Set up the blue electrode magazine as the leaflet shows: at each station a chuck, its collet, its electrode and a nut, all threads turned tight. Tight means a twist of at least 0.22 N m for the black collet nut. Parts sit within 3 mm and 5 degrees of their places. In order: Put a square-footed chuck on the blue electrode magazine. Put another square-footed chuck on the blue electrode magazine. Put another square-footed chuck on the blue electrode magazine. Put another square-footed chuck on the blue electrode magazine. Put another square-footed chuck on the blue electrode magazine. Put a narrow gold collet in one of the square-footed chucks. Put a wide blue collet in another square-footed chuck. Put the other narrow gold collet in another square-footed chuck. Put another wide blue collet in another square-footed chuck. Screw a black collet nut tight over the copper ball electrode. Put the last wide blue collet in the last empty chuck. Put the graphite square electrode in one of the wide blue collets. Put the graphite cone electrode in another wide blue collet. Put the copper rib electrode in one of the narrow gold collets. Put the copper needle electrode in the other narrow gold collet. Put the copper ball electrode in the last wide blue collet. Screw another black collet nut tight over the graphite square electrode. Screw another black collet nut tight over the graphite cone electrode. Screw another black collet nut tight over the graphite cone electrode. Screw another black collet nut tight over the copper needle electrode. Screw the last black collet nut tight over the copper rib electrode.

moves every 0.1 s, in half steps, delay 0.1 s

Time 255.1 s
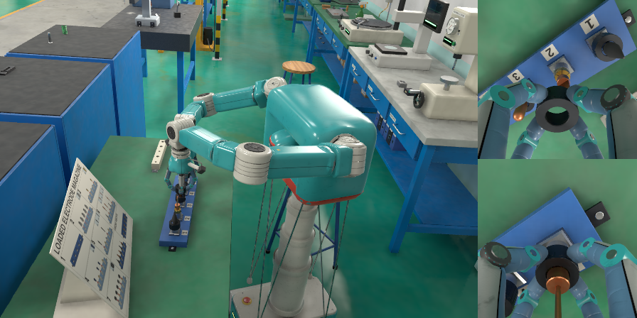C531 R463715584500600501600500507028t500480621i521500621m500521622r479500622e479671654 L466694527500600499522499403029t500520623i521500622m500478623r478500623e521635479

R502500499499614498500i462498471r539498469e500500500 L496512500
R502500499501616497500i462498471r539498469e498494501 L502504499
R502500499501616497500i462498470r539498469 L502500499501500502500
R502500499500616500500i462498470r539498469
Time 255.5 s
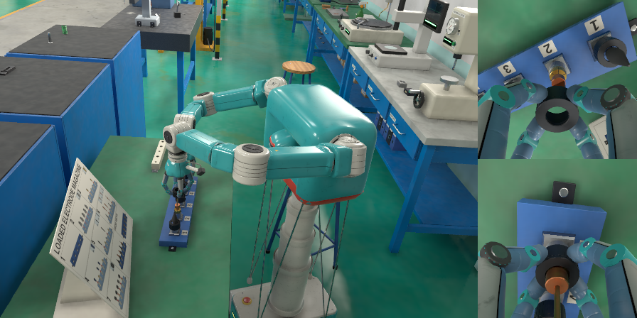C531 R463715584500600500571500429028t500480621i521500621m500521622r479500621e478671654 L465697527500600499532499405029t500520623i521500622m500478623r478500623e520637480

R502500499500608500500i462498471r539498470
R502500499499568498500i462498471r539498470
R500500500499524498500i462498470r539498469
Ri462498470r539498469
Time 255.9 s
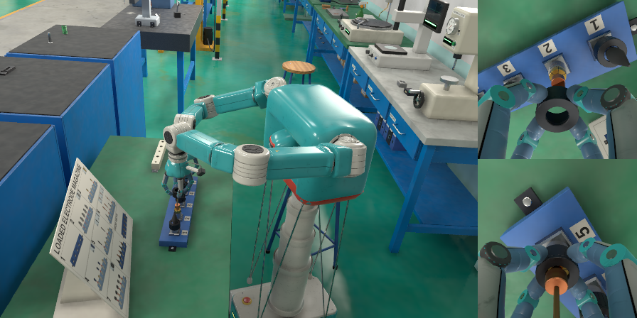C531 R463715584500600500516500401028t500480621i521500621m500521622r479500621e479674654 L465697527500600500532500405029t500520623i521500622m500478623r478500623e520637480

Ri462498470r539498469 Lm499525487
R500496500500500500500i462498471r539498470 Lm499525487
Ri462498471r539498470 Lm499525487
Ri462498470r539498469 Lm499525487
R503498501i462498470r539498469 Lm499525487
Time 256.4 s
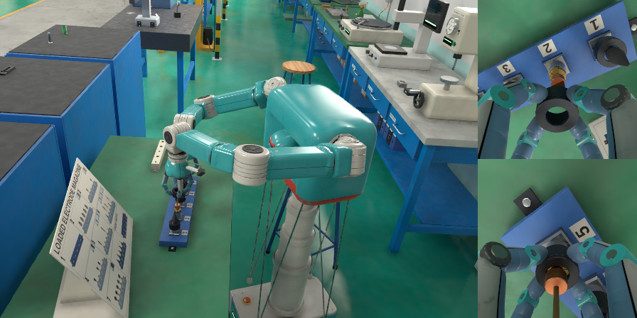C531 R463715584501600500515500401028t500480621i521500621m500521622r479500622e479674653 L465697527500600500532500405029t500520623i521500622m500478623r478500623e520637480

Rt500524485i466498477m499465476r535498476 Lm498525487
Rt500511495i484499493m500483492r517499492 L500502500m498525487
R502500499500498500500t500499500i500500501m500500501r500500501 L499508498m498525487
Rt500498500i501500500m500501500r499500500 L499520498m498525487
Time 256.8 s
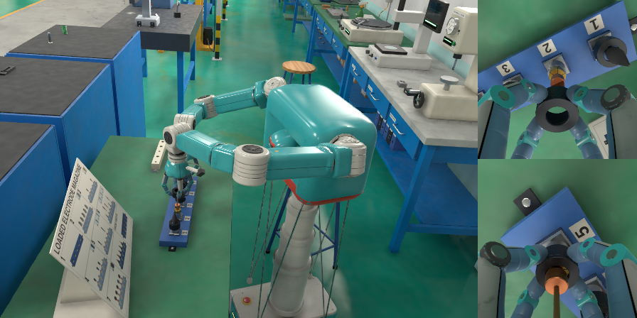C531 R463715584500600500516500401029t500479621i521500622m500522622r479500622e479674653 L465698527500600500532500405029t500520623i521500622m500478623r478500623e520638480

R500502500500496500500t500497500i502500500m500503500r498500500 L500528500m498525487
R500502500500462500500t500497500i503500499m500503499r497500499 L501522502m498525487
R503500501498420501500t500497500m500503500r497500500 Lm498525487
R503496501498398501500i502500499r497500500 Lm498525487
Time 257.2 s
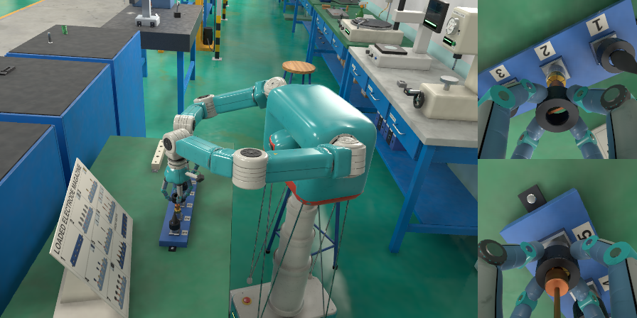C531 R463716584500600500535500406036t500475622i525500622m500525622r476500622e479673653 L464703526500600500532500405029t500520623i521500622m500478623r478500623e520640480

R503496501498392501500i503500500m500502500r497500500 Lm498525487
R502496499499390503500t500498501i503500501m500503501r497500501 Lm498525487
R502496499499388503500t500497501i503500501m500503501r497500501 Lm498525487
R502496499500388500500i503500501m500503501 Lm498525487
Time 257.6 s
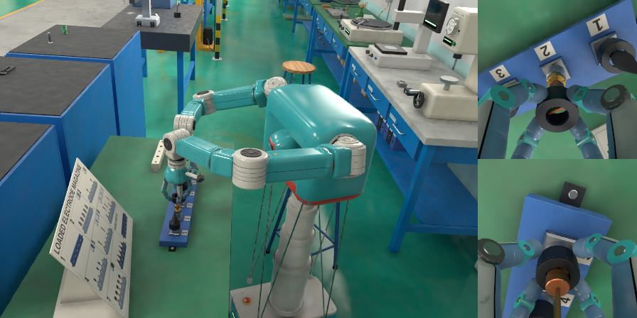C531 R463715584500600500592500461041t500473622i527500622m500527623r472500622e478669654 L464703526500600500532500405029t500520623i521500622m500478623r478500623e520641480

R503496501500390500500 Lm498525487
R503496501498390501500r499500500 Lm498525487
R503498501499390503500m500501500r499500500 Lm498525487
R503498501499390503500 Lm498525487
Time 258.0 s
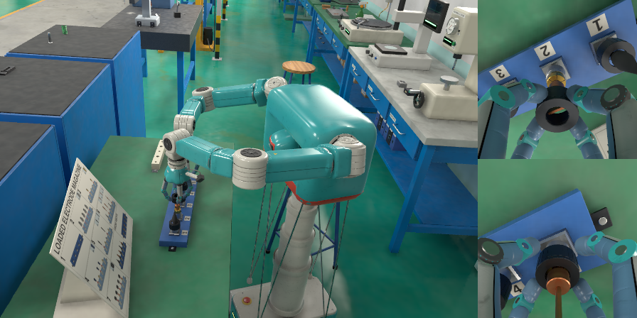C531 R463715584500600500591500541045t500471623i530500623m500529623r471500623e477665655 L464703526500600500532500405029t500520623i521500622m500478623r478500623e520641480

R502496499498390501500t500499500 Lm498525487
R503496501498390501500 Lm498525487
R501496502498390501500 Lm498525487
R501498502500390500500 Lm498525487
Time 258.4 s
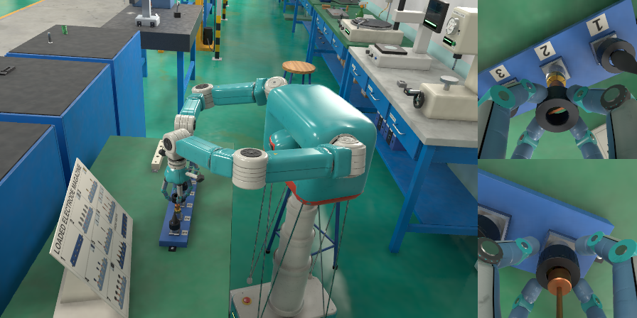C531 R463715584500600500532500595046t500470623i530500623m500530623r470500623e476662655 L464703526500600500532500405029t500520623i521500622m500478623r478500623e520641480

R500498500498390501500 Lm497525487
R502496499498390501500 Lm497525487
R503496501499390503500 Lm497525487
R503496501499388503500 Lm497525487
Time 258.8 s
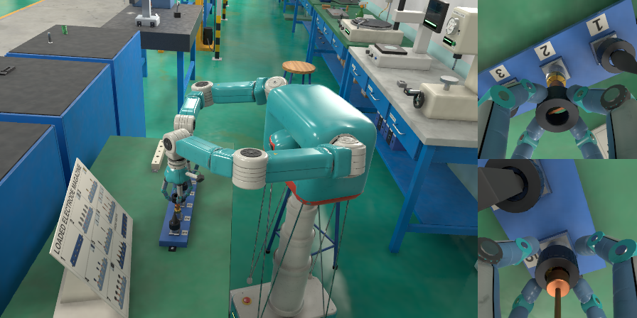C531 R463715584500600500453500588047t500470623i530500623m500530623r470500623e476660655 L464703526500600500532500405029t500520623i521500622m500478623r478500623e520641480

R503498501498388501500 Lm497524487
R502498499500390500500 Lm497524487
R500496500500390500500 Lm497525487
R503496501498390501500 Lm497525487
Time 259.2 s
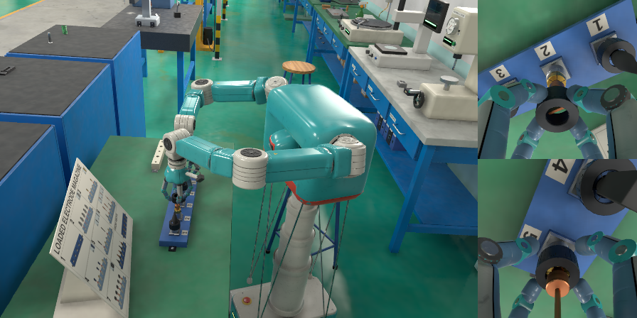C531 R463715584500600500403500525047t500470623i530500623m500530623r470500623e475657655 L464703526500600500532500405029t500520623i521500622m500478623r478500623e520641480

R503496501498390501500 Lm497525487
R503496501499390503500 Lm497525487
R500498500499390503500 Lm497525487
R500498500498390501500 Lm497525487
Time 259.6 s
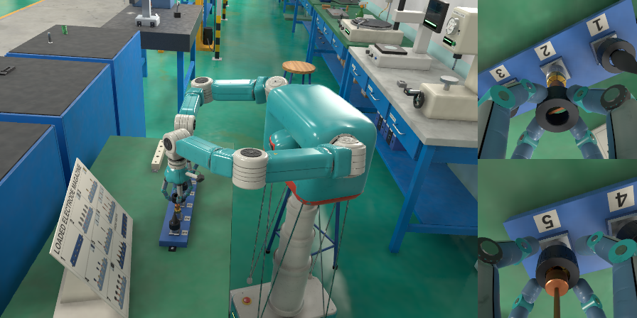C531 R463715584500600500416500446047t500470623i530500623m500530623r470500623e475655655 L464703526500600500532500405029t500520623i521500622m500478623r478500623e520641480

R503496501500392500500 Lm497524487
R503496501500426500500 Lm497524487
R503498501500470500500 Lm497525487
Li477500487m497525487
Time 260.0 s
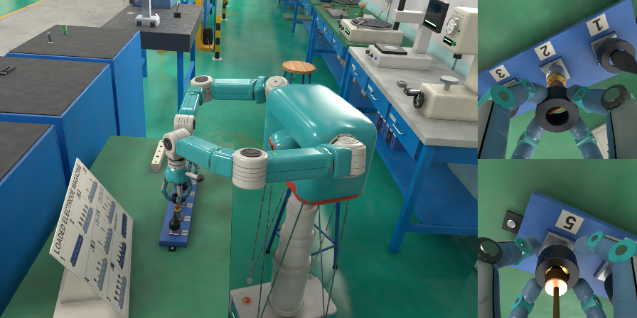C531 R463715584501600500465500406047t500470623i530500623m500530623r470500623e475654655 L464703526500600500532500405029t500520623i521500622m500478623r478500623e520641480

Lm497525487
R502496499 Lm497525487
L502500499m497525487
L502506499m497525487
L503508501m496525487
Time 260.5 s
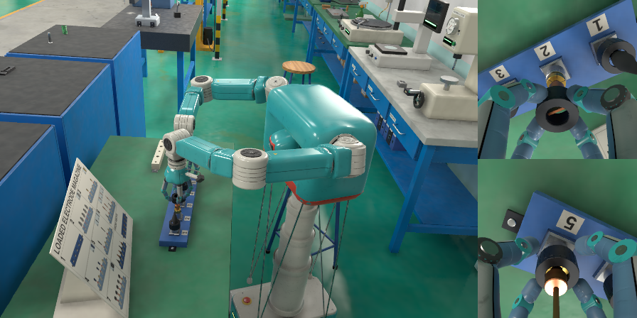C531 R463715584501600500465500406047t500470623i530500623m500530623r470500623e475654655 L464704526500600500532500405029t500520623i521500622m500478623r478500623e520641480

L503508501m496525487
L503506501m496525487
L503506501m496525487
L503508501m496525487
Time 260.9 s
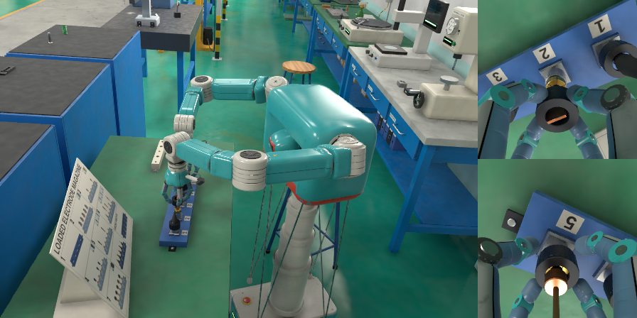C531 R463715584501600500465500406047t500470623i530500623m500530623r470500623e475654655 L464706526500600500532500405029t500520623i521500622m500478623r478500623e520642480

L503508501m496525487
L500508500t499483491m496525487
L500508500t499483491m496525487
L503506501t499483491m496525487r526500485
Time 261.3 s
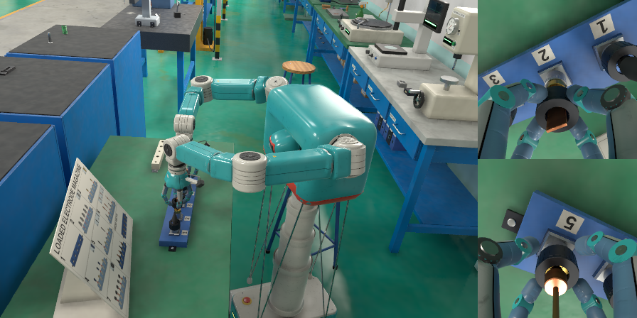C531 R463715584501600500465500406047t500470623i530500623m500530623r470500623e475654655 L464709526500600500532500405029t500520623i521500622m500478623r478500623e520643481

L503506501t499483491m496525487
L503506501i478500488m496525487
L502508499t499482491m496525487
L502508499t499482491m496525487
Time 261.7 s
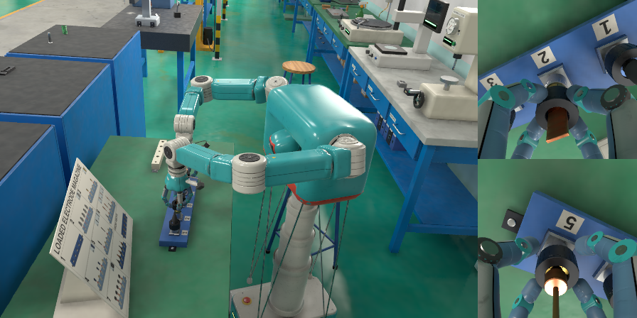C531 R463715584501600500465500406047t500470623i530500623m500530623r470500623e475654655 L464711527500600500532500405029t500520623i521500622m500478623r478500623e519645481

L502508499t499482491m496525487
L503506501m496525487
L503506501t499483491m496525487
L503508501t499483491m496525487
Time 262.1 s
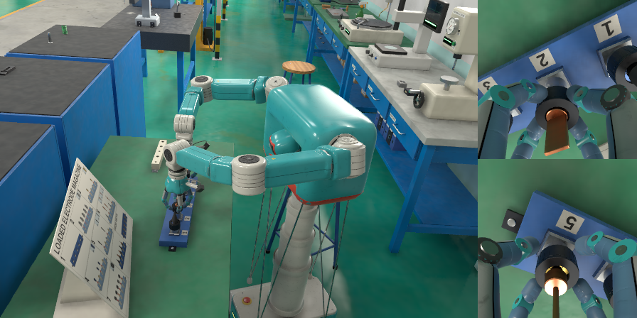C531 R463715584501600500465500406047t500470623i530500623m500530623r470500623e475654655 L464713526500600500532500405029t500520623i521500622m500478623r478500623e520646481

L502508499t499483491m496525487
L502508499t499482491m496525487
L503506501t499482491m496525487r527500485
L503504501t499482491m496525487
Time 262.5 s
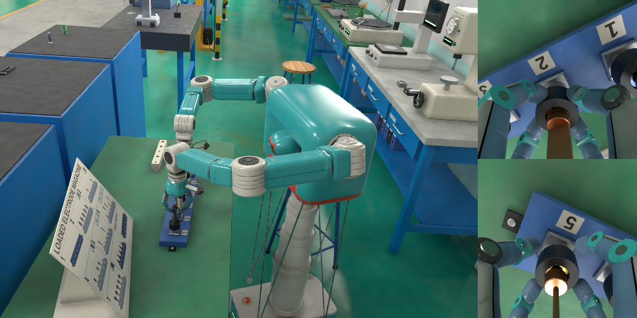C531 R463715584501600500465500406047t500470623i530500623m500530623r470500623e475654655 L465715526500600500532500405029t500520623i521500622m500478623r478500623e519647481

L502502499t499483491m496525487r526500486
L502496499t499483491m496525487
Lt499483491m496525487
Lt499483491m496525487
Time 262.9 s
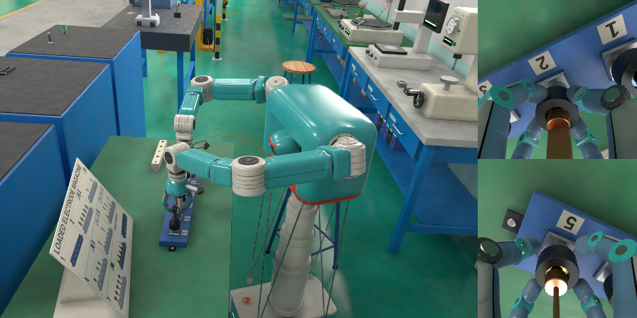C531 R463715584501600500465500406047t500470623i530500623m500530623r470500623e475654655 L465715527500600499532500405029t500520623i521500622m500478623r478500623e519647481

Lt499483491m496525487r526500485
Lt499483491m496525487r526500486
Lt499483491m496525487
Rm500499500 Lt499482491m496525487r527500485
Rt500508500i492500500m500495500r505500500 L502498499500530500500t499482491m496525487
R503496501500502500500t500510500i491500500 L502500499498576501500t499482491m496525487
Rt500506500i495500500m500495500 L502500499498606501500t499482491m496525487
Rt500504500i495500500m500495500r505500500 L502500499498614501500t499482491m496525487r526500486
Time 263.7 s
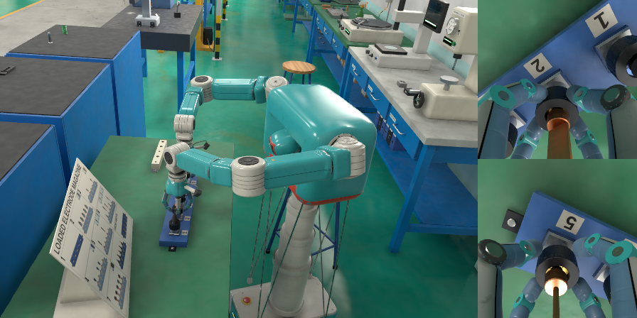C531 R463715584501600500464500407038t500476623i525500623m500527623r473500623e475654655 L465715526500600499507499400029t500520623i521500622m500478623r478500623e519647481

R500498500t500499500m500495500r505500500 L502500499500616500500t499482491m496525487
Rt500500501i499500500m500499500r501500500 L502500499500616500500t499483491m496525487
R502500499500530500500t500511495i484500492m500484492r515500493 L502500499498616501500t499483491m496525487
R502500499500576500500t500521489i472500483m500472483r527500484 L502500499498616501500t499482491m496525487
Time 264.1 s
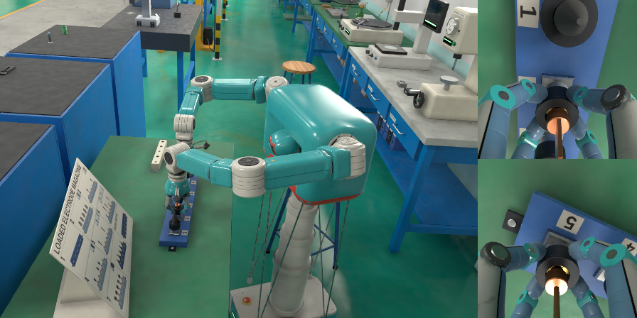C531 R463715584501600500464500407033t500477623i523500624m500524624r476500623e475654655 L464715527500600500429500430029t500520623i521500622m500478623r478500623e520648481

R502500499502608499500t500522488i470500481m500470482r529500482 L502500499498616501500t499482491m496525487
R502498499502618499500t500516492i477500487m500477488r523500488 L502500499500616500500t499482491m496525487
R502498499500618500500t500513494i481500491m500482491r518500492 L502500499500616500500t499482491m496525487
R503498501500618500500 L504500499498616501500t499482491m496525487
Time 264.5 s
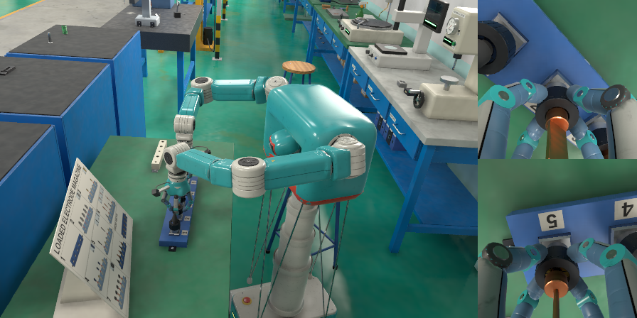C531 R463715584500600500412500452029t500479622i521500622m500521622r478500622e475655655 L464715527500600501400500508029t500520623i521500622m500478623r478500623e520648481

R501498502502620499500m500481491 L504500499499616503500t499482491m496525487
R500498500502620499500 L504500499498616501500t499482491m496525487
R502498499500620500500 L503500497498616501500t499482491m495525487
R503498501500618500500r519500491 L501500497498616501500t499482491m495525487
